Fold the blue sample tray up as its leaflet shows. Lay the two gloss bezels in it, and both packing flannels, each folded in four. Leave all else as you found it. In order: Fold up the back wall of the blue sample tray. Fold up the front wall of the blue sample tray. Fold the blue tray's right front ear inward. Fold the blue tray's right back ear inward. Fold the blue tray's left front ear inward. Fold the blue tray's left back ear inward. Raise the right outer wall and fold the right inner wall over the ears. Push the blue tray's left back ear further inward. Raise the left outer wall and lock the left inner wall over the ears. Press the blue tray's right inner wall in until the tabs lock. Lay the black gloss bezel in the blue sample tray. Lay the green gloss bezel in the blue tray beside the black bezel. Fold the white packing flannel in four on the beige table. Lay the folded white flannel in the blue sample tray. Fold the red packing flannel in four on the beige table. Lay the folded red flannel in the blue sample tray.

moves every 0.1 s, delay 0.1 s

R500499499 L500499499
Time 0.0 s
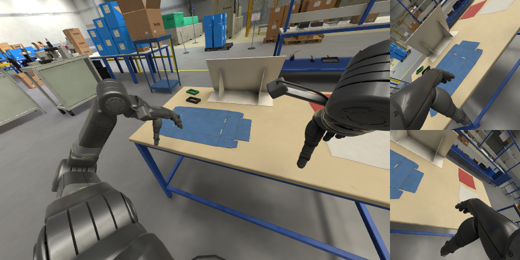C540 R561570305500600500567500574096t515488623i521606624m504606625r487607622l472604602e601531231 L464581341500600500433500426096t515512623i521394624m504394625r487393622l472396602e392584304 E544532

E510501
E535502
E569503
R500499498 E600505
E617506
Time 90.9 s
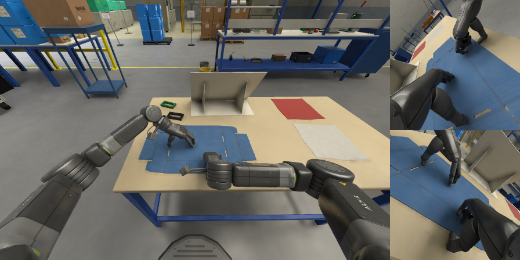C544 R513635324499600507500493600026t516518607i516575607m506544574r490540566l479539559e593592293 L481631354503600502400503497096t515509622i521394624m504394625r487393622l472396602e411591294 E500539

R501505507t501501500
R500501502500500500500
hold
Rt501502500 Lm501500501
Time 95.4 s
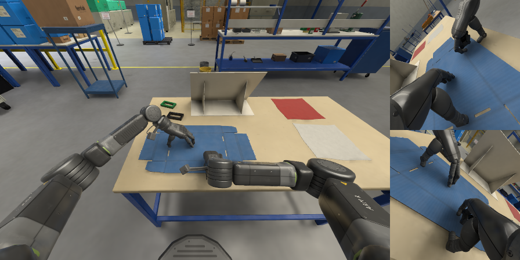C544 R513634324499600507499493600027t516518607i516575607m506544574r490540566l479539559e593592293 L481631354503600502400503497096t516509622i521394624m504394626r487393622l472396602e411591293 E500539

Rt501504497
Lm501498500
Rt501504496
hold
Rt502504496
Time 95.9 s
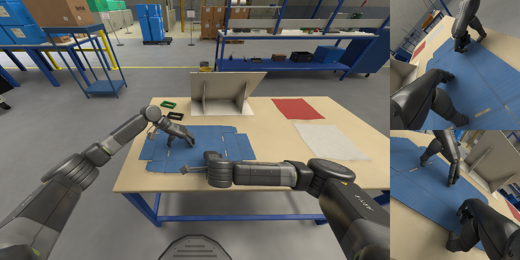C544 R513634324499600507499493600026t516519607i516575607m506544574r490540566l479539559e593592293 L481631354502600502400502497096t515509622i521394624m504393625r487393622l472396602e411591293 E500539

hold
Rt502503497 Lm502499501
Rt502502497
Rt502501498
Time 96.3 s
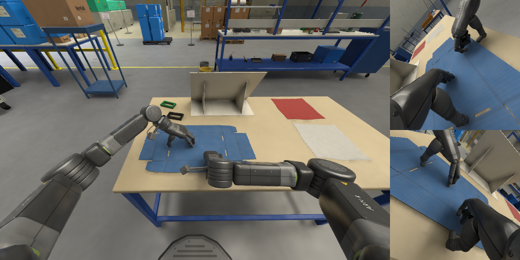C544 R513634324499600507499493600024t517520606i516575607m506544574r490540566l479539559e593592293 L481631354502600503400502496096t515509622i521394624m503393625r487393622l472396602e411591294 E500539

hold
hold
Rt501501498
Lm503499502
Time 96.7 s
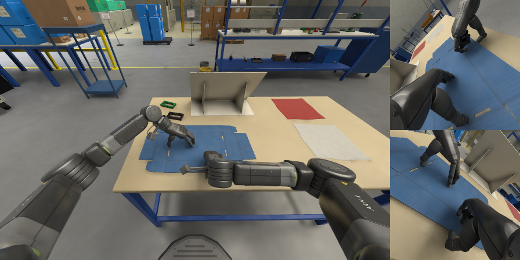C544 R513634324499600507499493600025t518520606i516575607m506544574r490540566l479539559e593592293 L481631354502600503400502496096t515509622i521394624m503393625r487393622l472396602e411591293 E500539

Rt499498500r500500501
Rt497497502
hold
hold
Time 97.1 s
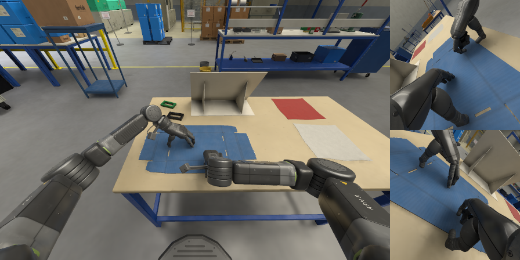C544 R513633325499600507500493600024t518520605i516575607m506544574r490540566l479539559e593592293 L481631354502600502400503496096t516509622i521394624m504393625r487393622l472396602e411591293 E500539

hold
R500498501
R500496501
R500494501
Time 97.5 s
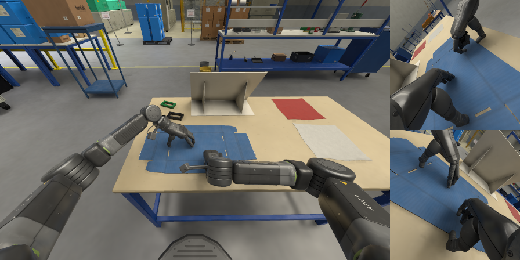C544 R513633325499600507500493600025t516519606i516575607m506544574r490540566l479539559e593592293 L481631354503600502400503496096t516509622i521394624m504393626r487393622l472396602e411591293 E500539

R500494501
R500494502 Lm501500501
R500494502
R500495502
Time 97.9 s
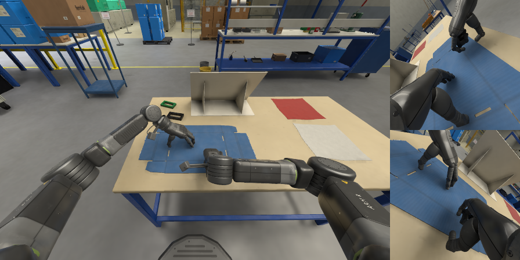C544 R513631325499600507500493600025t516519606i516575607m506544574r490540566l479539559e593591294 L481631354503600502400503496096t516509622i521394624m504393626r487393622l472396602e411591293 E500539

R500495502
R501495503 Lm502500501
R501495503
R501495503
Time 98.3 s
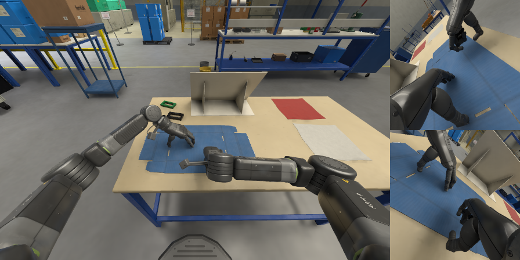C544 R513629326499600507500493600025t516519606i516575607m506544574r490540566l479539559e592590294 L481631354502600502400503496096t516509622i521394624m504393625r487393622l472396602e411591293 E500539

R500495503
Lm502500501
hold
hold
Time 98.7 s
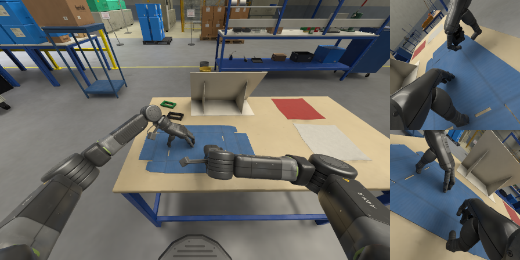C544 R513627327499600507500493600025t516519606i516575607m506544574r490540566l479539559e592589294 L481631354502600502400502496096t516509622i521394624m504393625r487393622l472396602e411591293 E500539

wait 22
Lm501500501
hold
hold
hold
hold
Lm502500502
hold
hold
R500501501
hold
hold
hold
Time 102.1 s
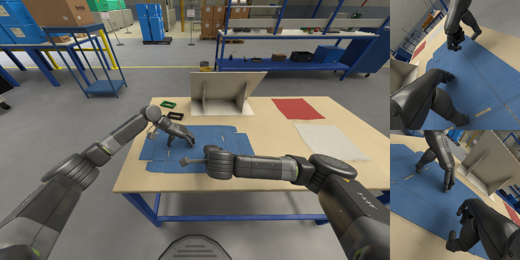C544 R513628327499600507500493600025t516519606i516575607m506544574r490540566l479539559e592589294 L481631354503600502400503496096t516509622i521394624m504394625r487393622l472396602e411591293 E500539

hold
R500499500
hold
Lm502500501
hold
hold
hold
hold
hold
hold
hold
hold
hold
hold
hold
Lt502499501
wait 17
Lm502499501
hold
hold
hold
hold
hold
hold
hold
hold
hold
hold
hold
hold
hold
hold
hold
R510500498
R521500497501500500500e522494489
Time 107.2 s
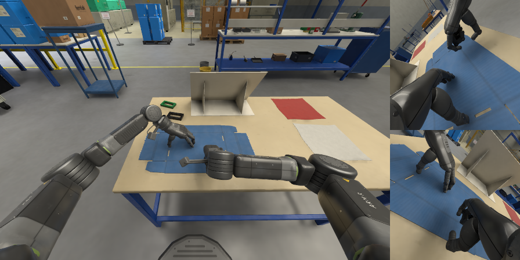C544 R513627327499600507500493600025t516519606i516575607m506544574r490540566l479539559e592589294 L481631354502600502400502496096t516509623i521394624m504394625r487393622l472396602e411591293 E500539

R533501495e533492482
R538501495502499500500e537490478
R540503495e539491473
R540503496502500500500e538489470
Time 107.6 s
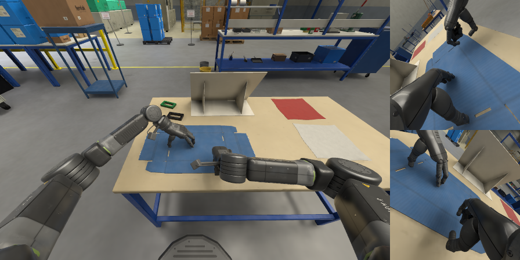C544 R523628325499600509499491600025t516519606i516575607m506544574r490540566l479539559e603587289 L481631354502600502400502496096t516509623i521394624m504394625r487393622l472396602e411591293 E500539

R540504497502500500500 Lm501498501
R540505497
R540507499502499499500
R537510499 Lt502499500
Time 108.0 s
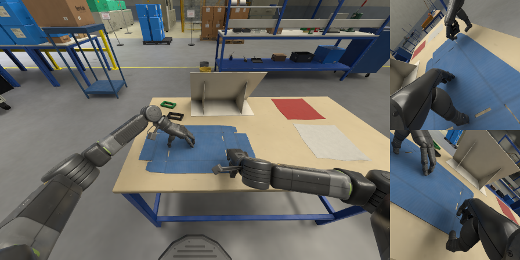C544 R539629324499599512499488599025t516519606i516575607m506544574r490540566l479539559e617583277 L481631354502600502400502496096t516509623i521394624m504394625r487393622l472396602e411591293 E500539

R529512500 L498518496m502498501
R519513501501500500500
R508509501
hold
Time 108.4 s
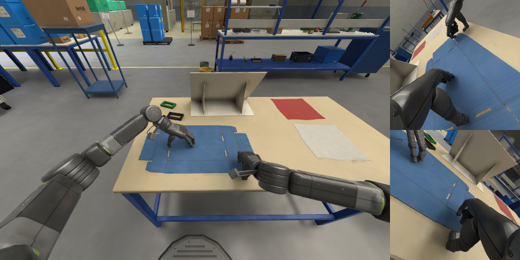C544 R550634324500599513498487599025t516519606i516575607m506544574r490540566l479539559e625579267 L481631354502600502400502496096t516509622i521394624m504394625r487393622l472396602e411591293 E500539

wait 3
Rt500499500
R499500502
hold
hold
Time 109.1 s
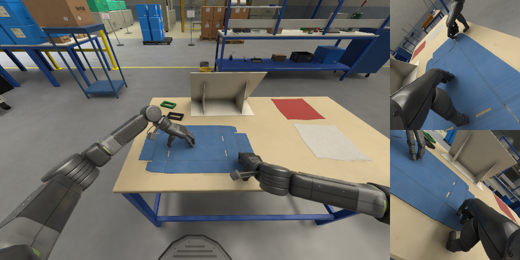C544 R551635324500599514498486599026t516518606i516575607m506544574r490540566l479539559e626580266 L481631354502600502400502496096t516509622i521394624m504394625r487393622l472396602e411591293 E500539

Rt501500500
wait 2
Rt501500501 Lt503499500
hold
R499501501 Lm502498501
R500502501
hold
R500501501
R500501503t500499500
R500501504
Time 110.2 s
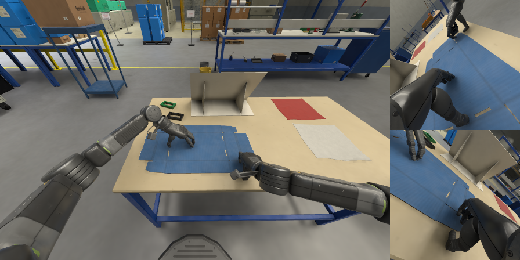C544 R551635325500599514498486599026t517519607i516575607m506544574r490540566l479539559e626580266 L481631354502600503400502496096t516509622i521394624m504393625r487393622l472396602e411591293 E500539

R500501505t499500500
R499501505
R499500505
R499500505
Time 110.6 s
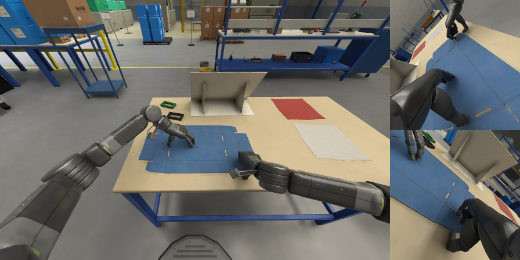C544 R551635326500599514498486599026t516518606i516575607m506544574r490540566l479539559e625580266 L481631354502600503400502496096t516509622i521394624m504393625r487393622l472396602e411591293 E500539

R500500505
R500501505
R500501505
R500500501500500500500t500501500
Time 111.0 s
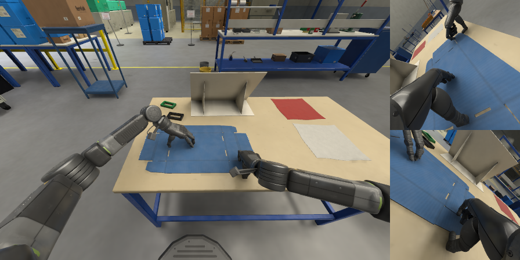C544 R551635327499599513498487599027t516517607i516575607m506544574r490540566l479539559e625580267 L481631354502600503400502496096t516509622i521394624m504393625r487393622l472396602e411591294 E500539

hold
Lm502499502
Rt500501499
hold
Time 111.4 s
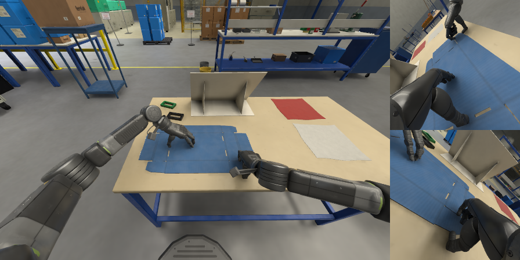C544 R551635327499599513498487599026t516518607i516575607m506544574r490540566l479539559e625580267 L481631354502600503400502496096t516509622i521394624m504393625r487393622l472396602e411591293 E500539

Lm502499501
Rt501501500
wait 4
R499500503
R499501505t500502499
hold
hold
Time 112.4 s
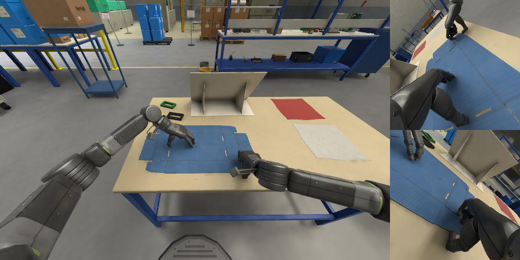C544 R551635327499599513498487599026t516518607i516575607m506544574r490540566l479539559e625580267 L481631354502600503400503496096t516509622i521394624m504393625r487393622l472396602e411591293 E500539

R499498504
R499496504
R499493504 Lm503499500
R498492504
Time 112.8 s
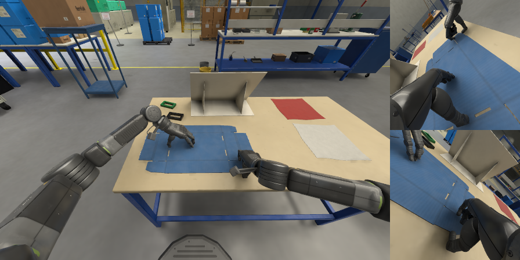C544 R551634327499599513498487599026t516518607i516575607m506544574r490540566l479539559e625580267 L481631354502600503400503496096t516509622i521394624m504394625r487393622l472396602e411591293 E500539

R497492504
R497493503
R497493503
R496493503t502503498 Lm503499502
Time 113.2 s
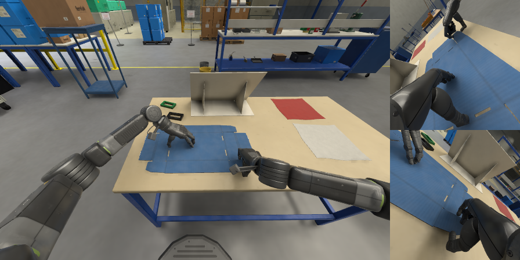C544 R550631327499599513498487599026t516518607i516575607m506544574r490540566l479539559e625579268 L481631354502600503400502496096t516509622i521394624m504393624r487393622l472396602e411591293 E500539

R496493503
R495494502t501501499
R496494501t499498501
R496494501 Lm502500501
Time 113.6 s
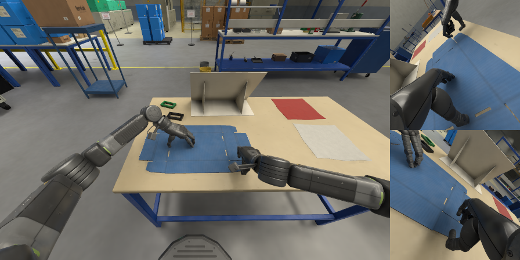C544 R549629328499599514498486599024t518521605i516575607m506544574r490540566l479539559e624579269 L481631354502600503400502496096t517509622i521394624m504393625r487393622l472396602e411591293 E500539

Lt502499500
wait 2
Lt501499501
Lm502500502
hold
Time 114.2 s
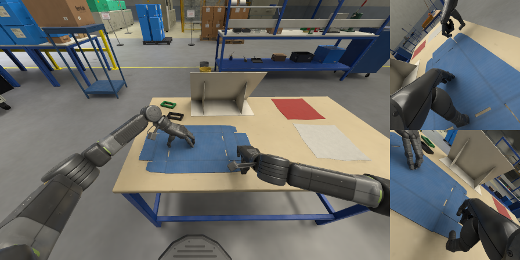C544 R548628328499599514498486599026t516519606i516575607m506544574r490540566l479539559e624579270 L481631354502600502400502496096t517509622i521394624m504394625r487393622l472396602e411591293 E500539

hold
hold
hold
hold
hold
hold
Lt501499500m503498501
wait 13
Lm503498500
hold
hold
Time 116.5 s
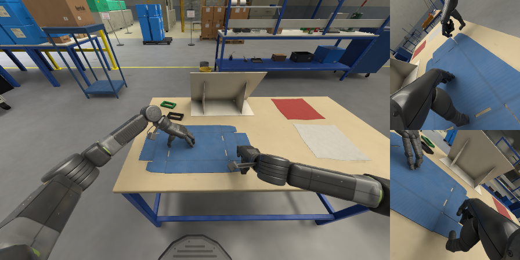C544 R548628328499599514498486599026t516519606i516575607m506544574r490540566l479539559e624579270 L481631354502600502400502496096t516509622i521394624m504393625r487393622l472396602e411591293 E500539

hold
Lm503499501
hold
Lm503499502
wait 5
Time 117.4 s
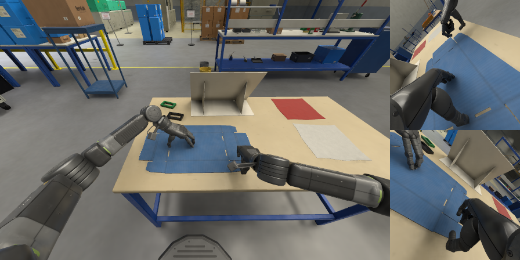C544 R548628328499599514498486599026t516519606i516575607m506544574r490540566l479539559e624579270 L481631354502600503400502496096t516509622i521394624m504393625r487393622l472396602e411591293 E500539

hold
Lt500499500
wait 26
Lm503500501
Lt500499500
hold
hold
hold
Lt499499501
hold
hold
hold
hold
hold
hold
Lm503499501
hold
hold
hold
hold
Lm503498502
hold
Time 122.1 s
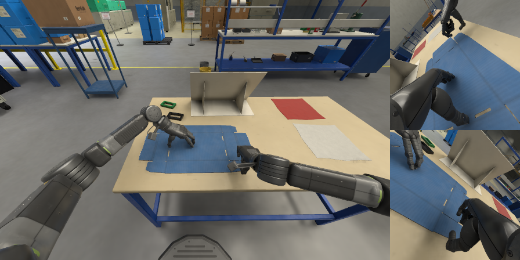C544 R548628328499599514498486599026t516519606i516575607m506544574r490540566l479539559e624579270 L481631354502600502400502496096t516509623i521394624m504394625r487393622l472396602e411591293 E500539

hold
Lt499499500
Lm503498501
hold
Lm503498500
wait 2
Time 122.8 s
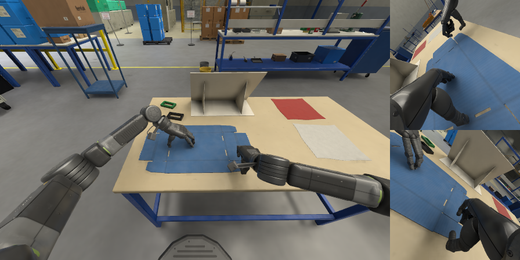C544 R548628328499599514498486599026t516519606i516575607m506544574r490540566l479539559e624579270 L481631354503600503400503496096t516509623i521394624m504394626r487393622l472396602e411591293 E500539

hold
R497495504499495500500t500498500i500503500 L498507496
R494491507499490499500t500497501 L498497495
R491487511499486499500t499495503i499505503 L497487495499498501500
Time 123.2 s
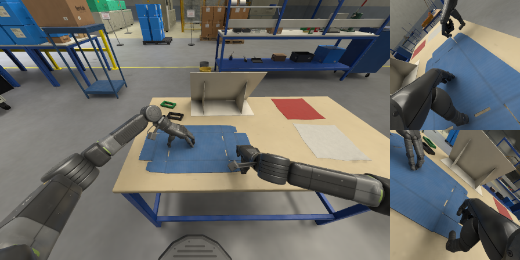C544 R548627328499599513494487599027t516518606i516576607m506544574r490540566l479539559e624578269 L481631353502600502400502496096t515508623i521394624m504392625r487393622l472396602e411591293 E500539

R489486511499484499500t499497502i499502502 L494478495501493499500t500502501m502502501
R487486511499482499500t499495507i499505507 L487473492502489498500t500504501m498502500
R486488511499482499500t499497504i499503504 L479474488502487497500
R485490512499482499500t500495507i500505508e495490511 L473479485502486497500m498501499
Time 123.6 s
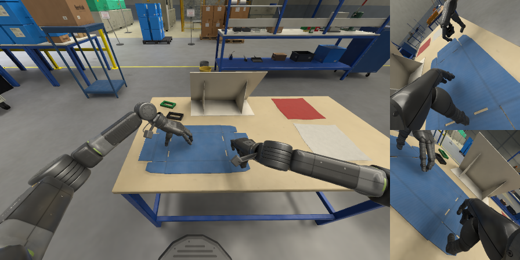C544 R543622332498599511473489596036t515512612i515582613m506544574r490540566l479539559e624575270 L478623350502600503401503486096t515512623i521394624m506393626r487393622l472396602e406589290 E500539

R484491513499482499500t500498502i500502503 L470483484503485496500
R484493513499482499500t500495507i500503508 L470487483503486496500
R484494512499483499500i500502503 L469489483503486496500
R483495513499482499500t500495506i500506506 L468491482502486496500
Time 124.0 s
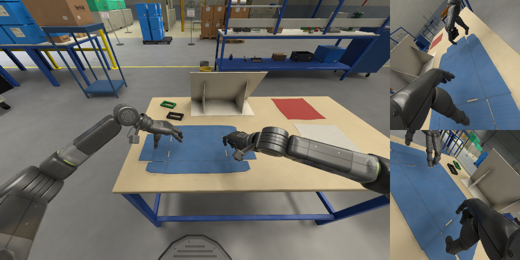C544 R538619337498600509451491587043t515507619i515587621m506544574r490540566l479539559e622571275 L467617345507599508406509468096t515512623i521394624m504394625r487393622l472396602e393588280 E500539

R483496513499482499500t500498503i500502502 L467492482502485496500
R483497513499482499500t501495503i500506503 L468494482502485496500
R484497513499483499500t500499501i500500501 L468495482503485496500e470486462
R484498513500482499500t502494501i501505501 L468496482503486497500e471482460
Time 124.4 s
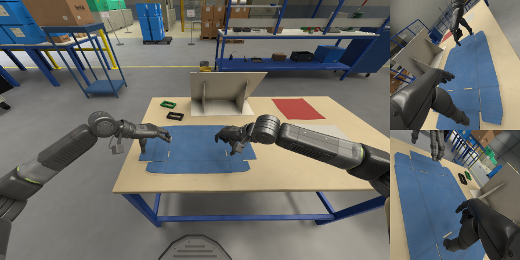C544 R531618342497600506432494573052t516502624i514593625m506544574r490540566l479539559e618570281 L455614338510599513415515450096t515512623i521394624m504394625r487393622l472396602e381586267 E500539

R483500513499482499500t499498500i501500500 L468497481503486497500
R483500513499482499500t499493500i500506500 L468498481503486496500
R483502513499482499500t499498500i500502500 L468500481502485496500
R484503512500482499500t500493500i500507500 L468500481502485496500
